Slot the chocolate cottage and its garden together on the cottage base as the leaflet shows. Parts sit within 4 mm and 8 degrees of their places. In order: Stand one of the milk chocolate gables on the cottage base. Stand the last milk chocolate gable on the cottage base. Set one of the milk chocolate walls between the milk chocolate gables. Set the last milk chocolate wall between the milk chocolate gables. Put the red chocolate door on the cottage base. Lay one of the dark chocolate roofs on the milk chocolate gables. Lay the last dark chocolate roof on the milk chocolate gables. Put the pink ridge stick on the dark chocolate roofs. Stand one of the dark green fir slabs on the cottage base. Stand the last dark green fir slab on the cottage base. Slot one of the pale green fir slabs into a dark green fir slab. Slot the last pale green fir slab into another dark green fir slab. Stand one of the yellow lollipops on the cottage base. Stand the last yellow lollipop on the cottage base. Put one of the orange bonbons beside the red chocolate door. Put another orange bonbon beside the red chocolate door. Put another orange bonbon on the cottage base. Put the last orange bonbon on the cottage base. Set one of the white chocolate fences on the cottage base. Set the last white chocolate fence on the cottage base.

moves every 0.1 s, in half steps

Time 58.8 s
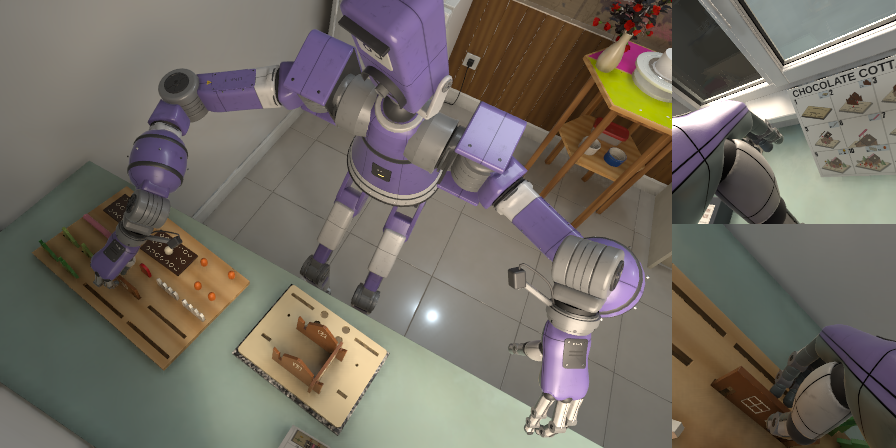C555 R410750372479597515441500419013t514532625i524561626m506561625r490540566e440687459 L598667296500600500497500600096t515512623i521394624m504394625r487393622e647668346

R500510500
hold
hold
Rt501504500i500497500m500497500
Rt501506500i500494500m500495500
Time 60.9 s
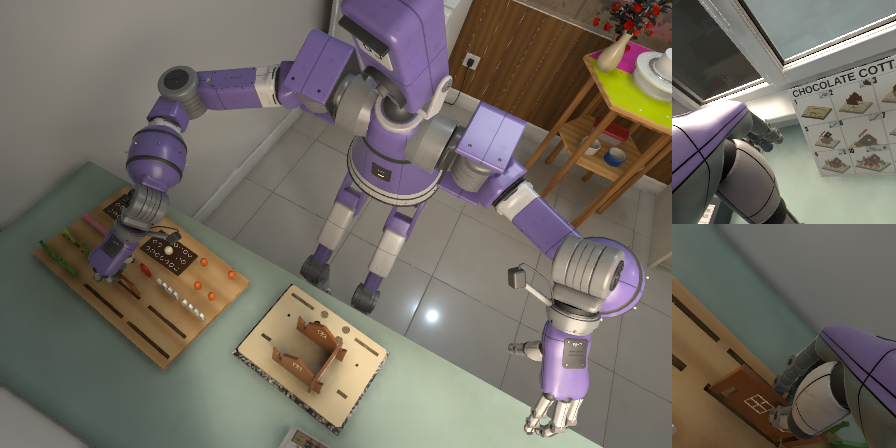C555 R411745372479597515442500418002t515538624i524555625m506556625r490541557e440685459 L598667296500600500497500600096t515512623i521394624m504394625r487393622e647668346

R544474486500482500500
R563476480500474500500r500501499
R574478476500468500500
R583480475500462500500
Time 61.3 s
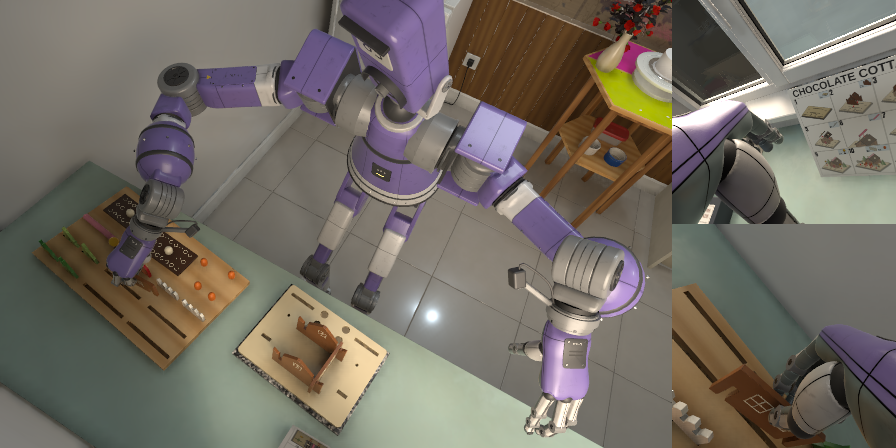C555 R423740368476597511458500409002t515538624i524555626m506556625r490543556e440684460 L598667296500600500497500600096t515512623i521394624m504394625r487393622e647668346

R586484473497462499500e498492494
R586484473497462499500
R584484472499462498500
R586484471499462498500
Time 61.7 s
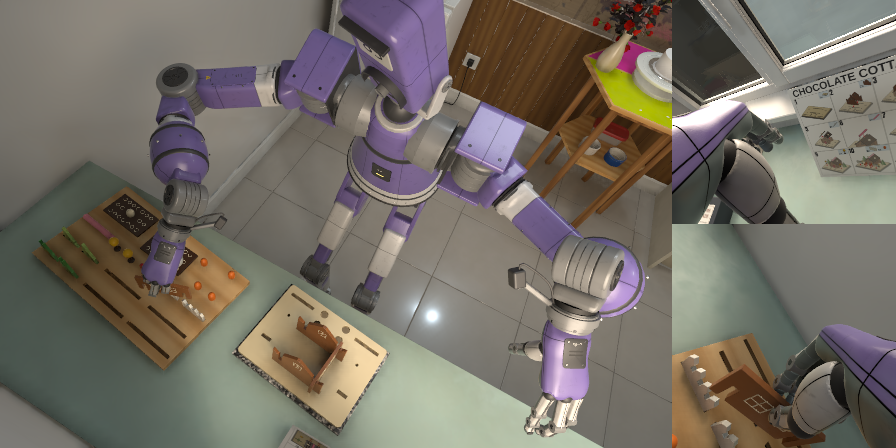C555 R442736362474597502486499401002t515538624i524555626m506556625r490543556e440683458 L598667296500600500497500600096t515512623i521394624m504394625r487393622e647668346

R586484471499462498500
R586484473499462498500
R584484474499464498500
R584484472497464499500
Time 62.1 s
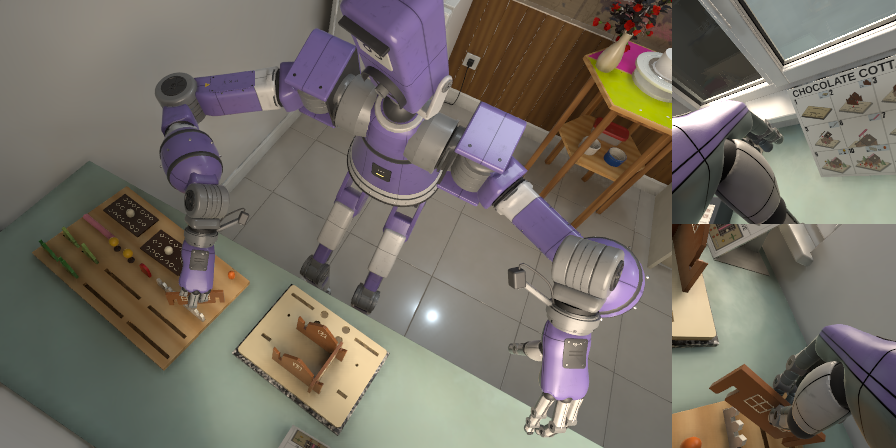C555 R461733356475597494515498401002t515538624i524555626m506556625r490543556e440685452 L598667296500600500497500600096t515512623i521394624m504394625r487393622e647668346

R584484472497462499500e503500460
R586484473499462498500
R586484473499462498500
R584484474499462498500
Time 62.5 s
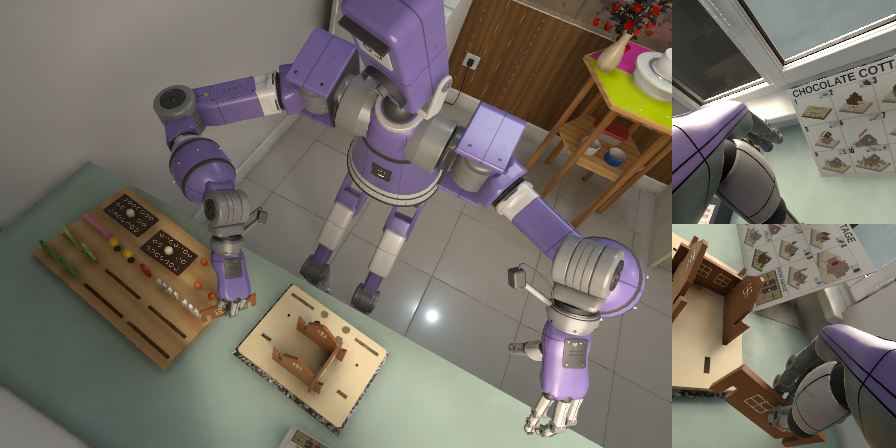C555 R480729350479597486542497409002t515538624i524555626m506556625r490543556e441686442 L598667296500600500497500600096t515512623i521394624m504394625r487393622e647668346

R582484473499462498500
R584486472499462498500i498493497
R584486472499462498500
R584488472499462498500e522496437
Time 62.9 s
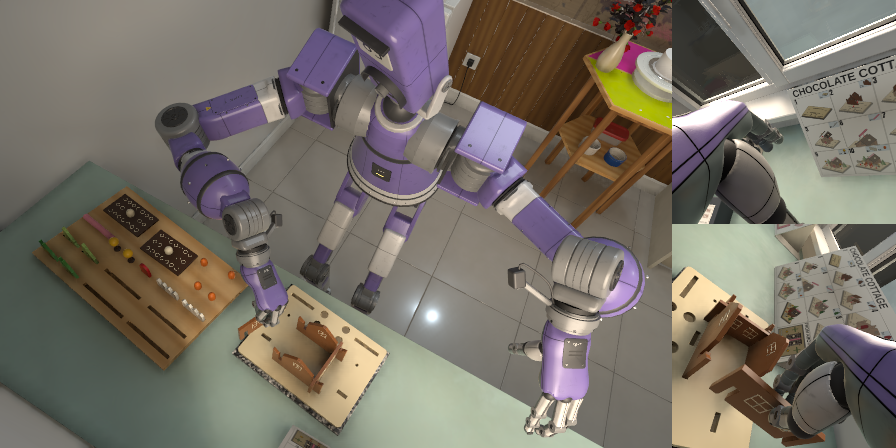C555 R496726345483597481563496423002t515538624i524555625m506556625r490543556e445687429 L598667296500600500497500600096t515512623i521394624m504394625r487393622e647668346

R574494476499466498500
R566500477499470498500
R546508485500480500500
R525514492500490500500
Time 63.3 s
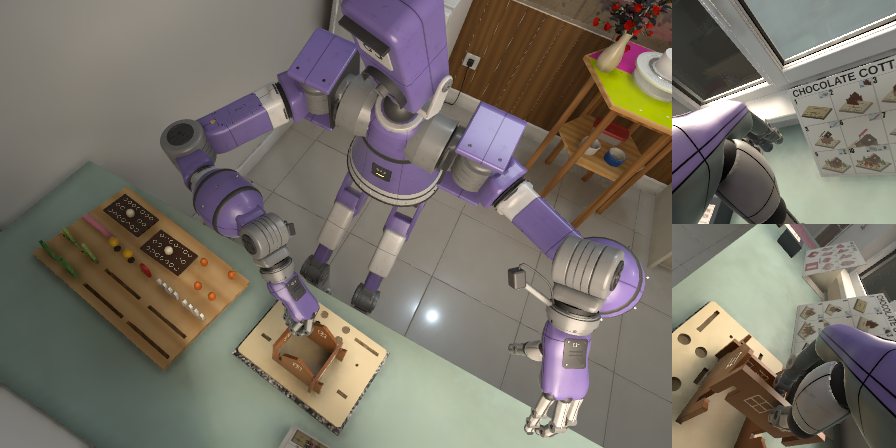C555 R512726339489597478581496441002t515538624i524555625m506556625r490543556e450687419 L598667296500600500497500600096t515512623i521394624m504394625r487393622e647668346

hold
R502504499
R500500500
hold
hold
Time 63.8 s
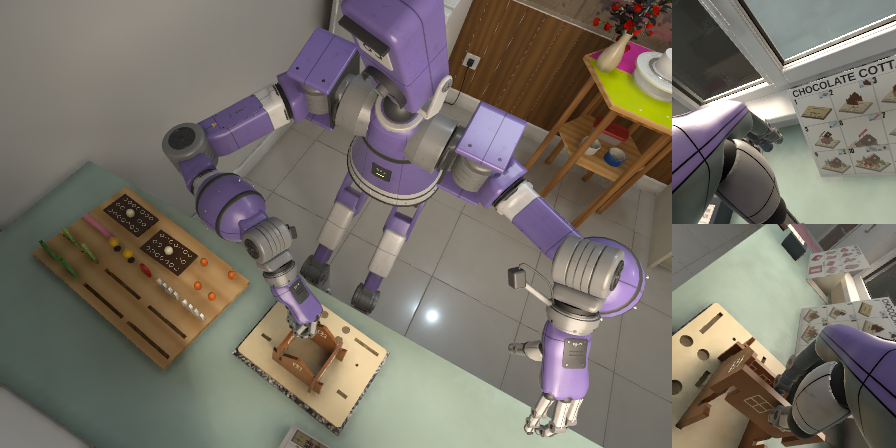C555 R514727339490597478581495442002t515538624i524555625m506556625r490543556e450688418 L598667296500600500497500600096t515512623i521394624m504394625r487393622e647668346

R500508500498500501500
R501518502499500503500
R503526501
R502528499
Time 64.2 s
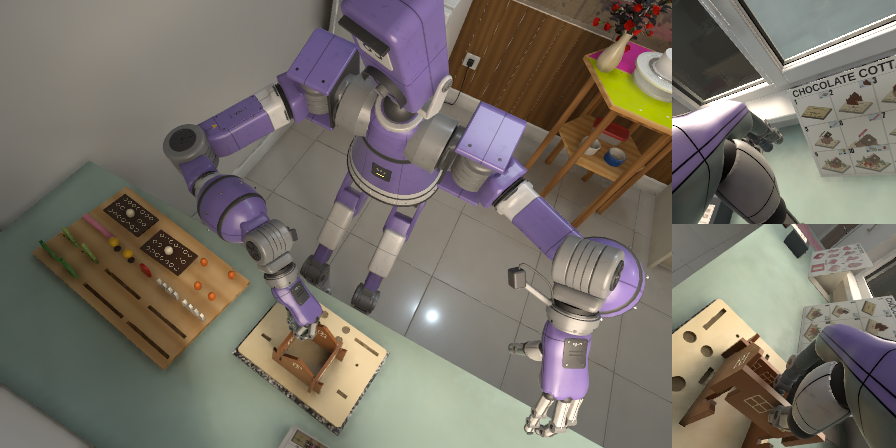C555 R514731339489597477581496442002t515538624i524555625m506556625r490543556e451690418 L598667296500600500497500600096t515512623i521394624m504394625r487393622e647668346

R500530500
R498530501
R500526500
R500518500
